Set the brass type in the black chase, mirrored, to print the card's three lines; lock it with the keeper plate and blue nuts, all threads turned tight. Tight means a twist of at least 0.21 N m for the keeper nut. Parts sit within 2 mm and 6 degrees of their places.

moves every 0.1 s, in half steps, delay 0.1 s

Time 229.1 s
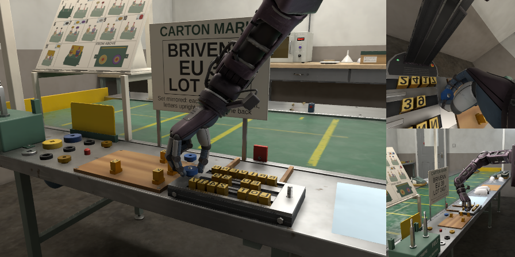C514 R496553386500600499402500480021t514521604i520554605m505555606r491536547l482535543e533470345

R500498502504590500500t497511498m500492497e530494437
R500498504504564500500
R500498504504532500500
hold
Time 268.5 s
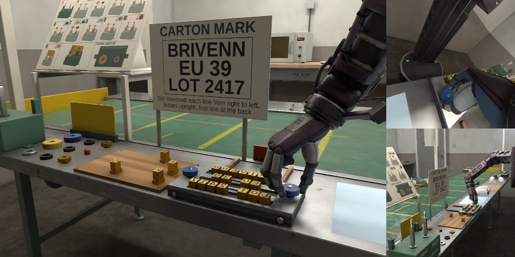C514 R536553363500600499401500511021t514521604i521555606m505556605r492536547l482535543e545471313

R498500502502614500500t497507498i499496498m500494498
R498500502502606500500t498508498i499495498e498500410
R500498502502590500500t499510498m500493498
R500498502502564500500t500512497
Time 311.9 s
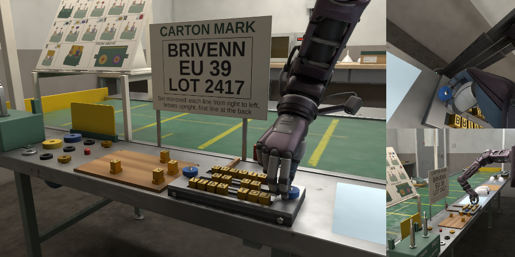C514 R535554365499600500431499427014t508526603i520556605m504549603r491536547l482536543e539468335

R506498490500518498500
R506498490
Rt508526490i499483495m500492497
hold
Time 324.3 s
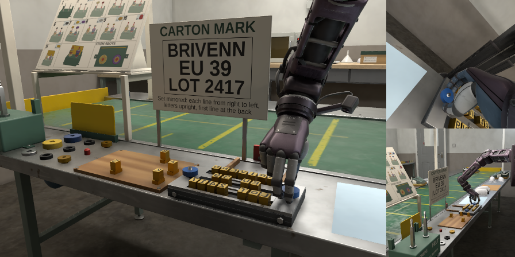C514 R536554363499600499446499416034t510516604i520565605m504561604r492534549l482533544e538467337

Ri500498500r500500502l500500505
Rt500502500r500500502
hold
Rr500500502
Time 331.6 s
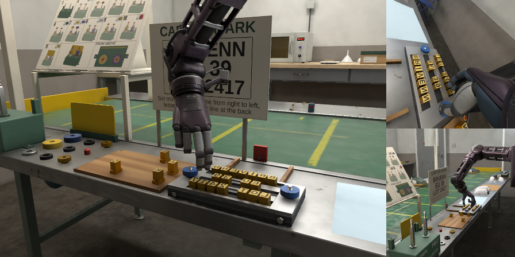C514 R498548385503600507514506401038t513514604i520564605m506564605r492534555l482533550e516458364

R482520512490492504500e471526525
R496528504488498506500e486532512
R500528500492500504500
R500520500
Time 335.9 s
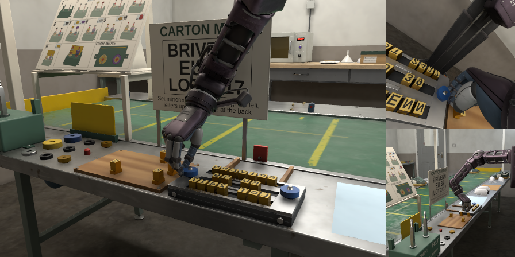C514 R495554388499600500427499431000t504535601i514552605m503543601r491536547l482535543e524469357

Rt509521490i503482493m501493496
Rt503508498i501494499m500498499
Rt500499500i498501500m500501500
Rt500497500i497503500m499503500
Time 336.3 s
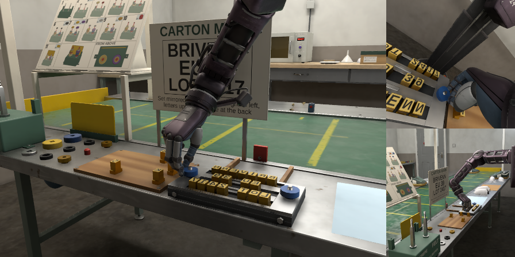C514 R495554388499600500427499431002t503533601i516553606m504543601r491536547l482535543e524469357

Rt501496500i499504499m499505500
Rt507484502i501511499m500516502r500500503l500500501
Rt511482503i502512499m500519503r500499503l500499505
Rt514482502i505510499m503520502r500498506l500499504
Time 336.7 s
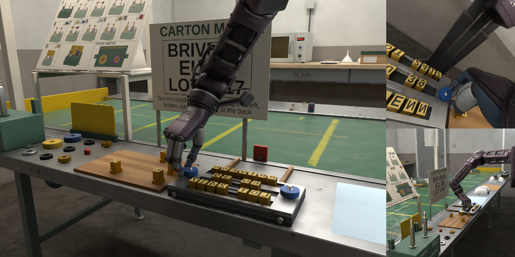C514 R496554387499600500428499431021t503524602i514561605m502553603r491535548l482535544e525469356

Rt510491501i504500500m503509501r500500504l500499502
Rt502500501i503496501m502500501r500500503l500500501
Rt498504501i502495501r500500502l500500501
Rr500500502
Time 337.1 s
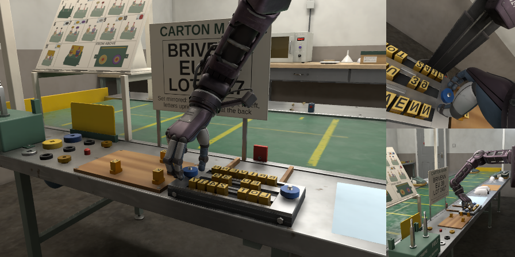C514 R496554387499600500428499431040t514512604i519565605m505565605r491535553l481534547e525469356

Rm500498500l501500501
Rr500500501l501500501
hold
Rr500499501l500500501
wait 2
R500500496
R502502496
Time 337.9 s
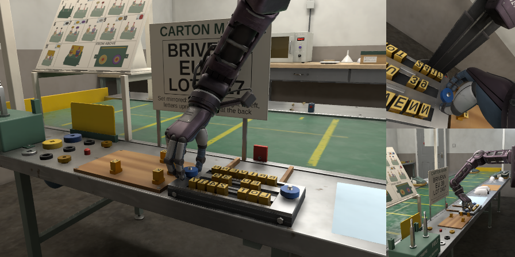C514 R496554387499600500428499431034t513516605i520563606m505563605r491534555l482534549e525469356

R502500496
hold
hold
hold
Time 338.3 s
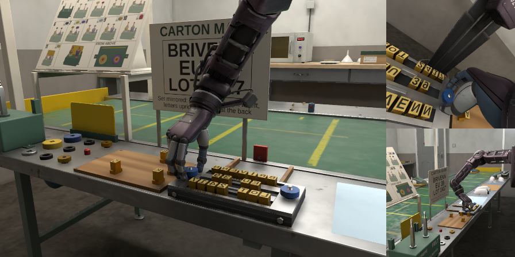C514 R497554386499600500428499431034t512516605i520563606m505563605r491534556l482534549e525469356

Rt500506500i500494500m500495500l501499501
hold
Rt500506500i500494500m500495500
Rt500500499i500494500m500495500
Ri500494500m500497500
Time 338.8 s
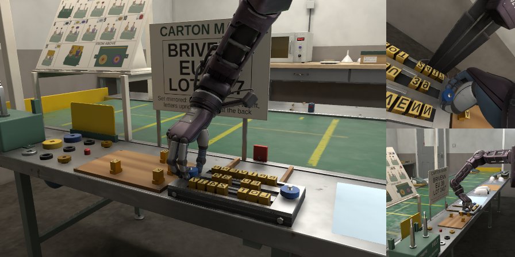C514 R497554386499600500428499431026t512519605i520557606m505558605r491533556l482533550e525468356

Rt500502500i500497500m500499500
R498500500t501515497i499495498m500496498r500500499l500500499
Rt503526493i498490496m500491496r500500497l500500498
Rt503532487i498486494m500486494
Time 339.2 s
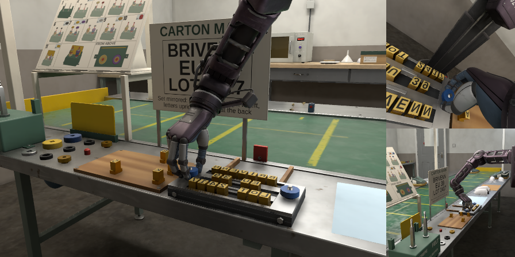C514 R497554386499600500428499431022t513520605i520555606m505556605r491533555l482533549e525469356

Rt502523492i498489496m500490496l501500498
R496500500500506498500t501523492i498488496m500489496r500500498l501501498
R496498498500516498500t500525491i498487496m499488495r500500498
R496498498500524500500t500528489i498486495m499486494r500500498l500500498e517506480
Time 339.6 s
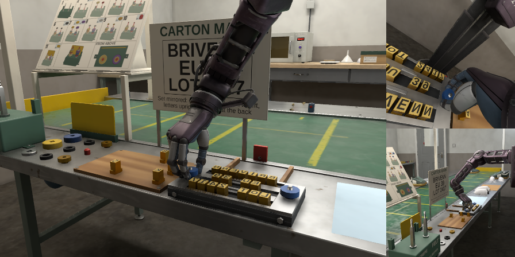C514 R497554386500600500425500434020t514522604i520554605m505556605r492533552l483533547e526468355

R496498500500526500500r500500498l500500498
R494498500500528500500r500500498e521514473
R494498502500528500500r500500498l500500498
R494498502500528500500
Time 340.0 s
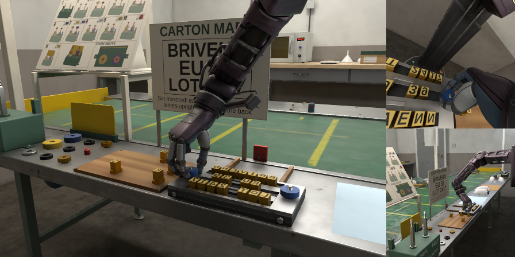C514 R497554386500600500413500450020t511522604i520552605m505556605r492533550l482533545e530470350

R494498502500526500500
R494498502500522500500t506529488i498489496r500501499l500501499
hold
hold
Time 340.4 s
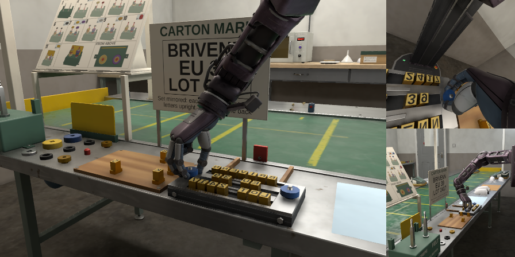C514 R497555385500600499407500462019t509522604i520551604m505556605r492534548l482534543e531470348

hold
R494498504502510500500t508529489r500501499l500501499
R494498504502516500500
R494498504500520500500
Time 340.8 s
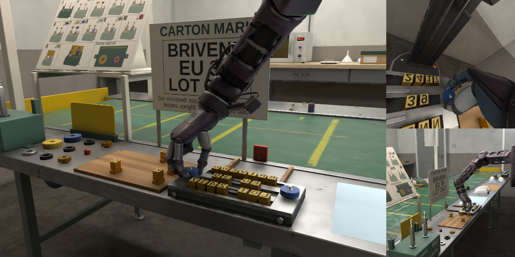C514 R497555385500600500406500467019t509522604i520551604m505556605r492535548l482535543e532470347

R494498504500520502500t509529489r500501499
hold
R494498504500506500500
Rt511529488m499485493
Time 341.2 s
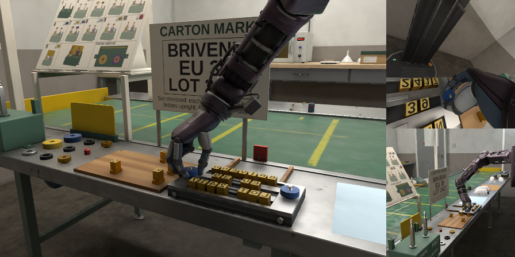C514 R497554385499600500403499475019t509522604i520550604m505557605r492536547l482535542e533470345

hold
hold
R494498504502510500500e506506490
R492498504502518500500
R492498504500522500500e511508480
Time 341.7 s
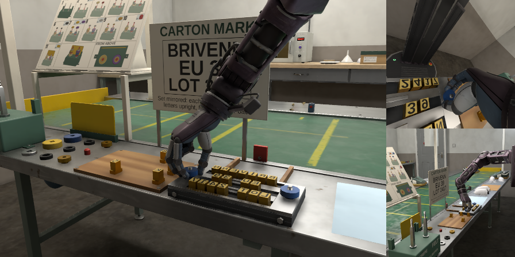C514 R497555385500600500402500479019t510522604i520550604m505557605r492536547l482535542e534470343

R494498506500520500500e511508478
R494498506t512530488i498492497
R494498506502508500500
hold
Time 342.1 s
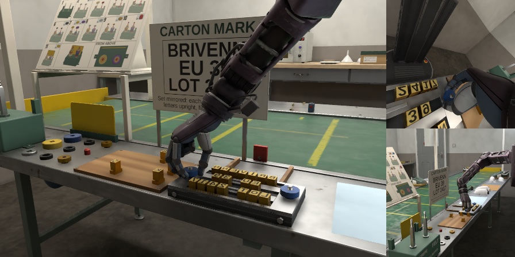C514 R497555385500600500401500488019t509522604i520550604m505557605r492536547l482535542e536471341

hold
R494498506500510500500
R494498506500518502500
R494496508502522500500
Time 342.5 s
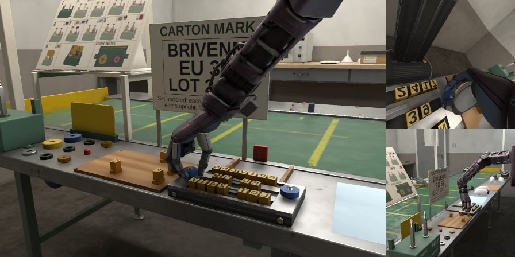C514 R496555385500600499400500492012t520527603i520548604m505556604r492536547l482535542e536471340

R500496510502520500500t494515493i498491497m500486495
Rt493510496
R506500506502506500500i498489496m500488496
R506500508t493510495i498488495m499487495
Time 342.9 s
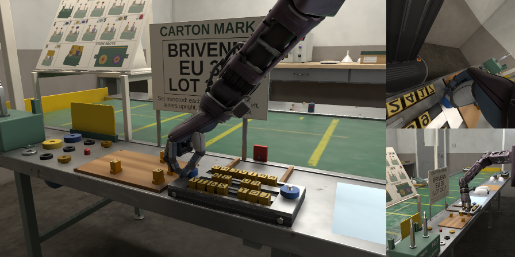C514 R495554385499600499400499503000t523543598i519547604m506551604r492536547l482535542e537471338

Rt494511495i498487495m499487495
Rm499487494
R504494504t496507497i499490496m499489495r500500501l500500501
R500486498t493493502i501500499m499499498l501498502
R500476496t490477506i501513501m499510501r500499505l501497505
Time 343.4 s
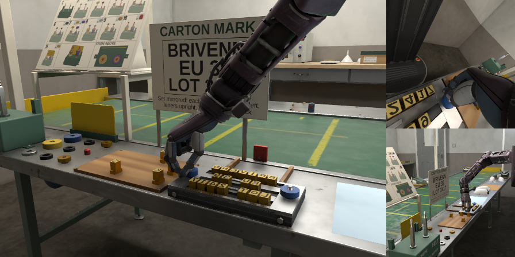C514 R495554385499600500400499503000t523543599i519547604m507550604r492536547l481535542e537471338

R500470500t491472505i501517501m500515501r500498507l501498506
R498476502t493475504m499515502
Rt498487500m499508500
R498496500t499495500m499502500r500500502l500500501
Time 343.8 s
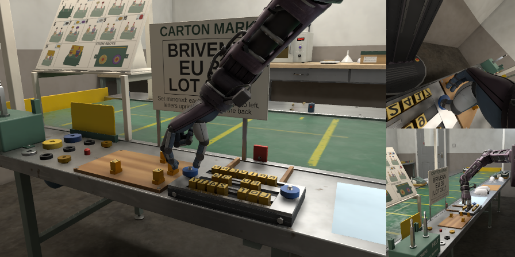C514 R495549385499600501400499504035t513516604i520563605m506564605r492534554l482533549e538467337

Rt500499500l500500501
hold
R500498500500498498500
R508494494504480496500
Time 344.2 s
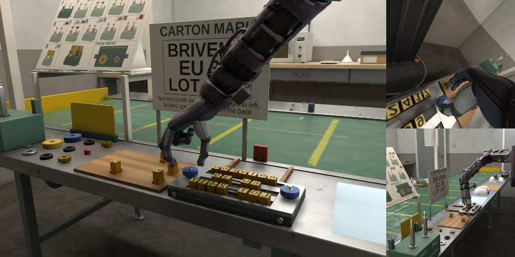C514 R495549385499600500400499503038t513514604i520564605m505565605r492534555l482533550e538467337

R520492487508458494500
R535494479508438492500
R545496475506424492500
R547498475502416492500
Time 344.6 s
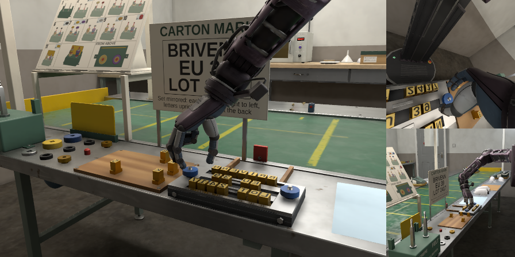C514 R502548381502600506407504464038t513514604i520564605m505565605r492534555l482533550e538466337

R547500475498414492500
R549500475496414490500
R549498475496414490500e485486526
R549498475496414492500e481472532
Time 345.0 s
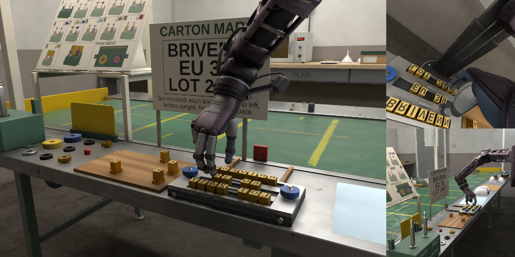C514 R512548376504600507443508418038t513514604i520564605m505565605r492534555l482533550e535465342

R549498475494414492500e481466530
R549498475494416492500e485468520
R547498475494416492500e488464514
R549500473494414492500e490466510
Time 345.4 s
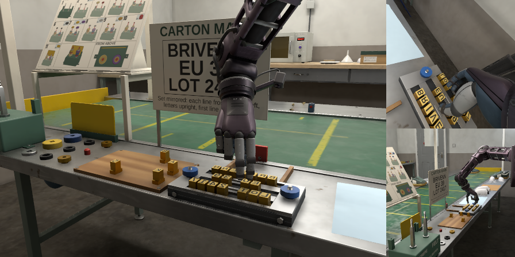C514 R523548371504600506500506400038t513514604i520564605m505565605r492534555l482533550e532458346

R547498473494414492500
R547498473494416492500
R547500475494418494500e517490470
R539502481496432496500e521500465
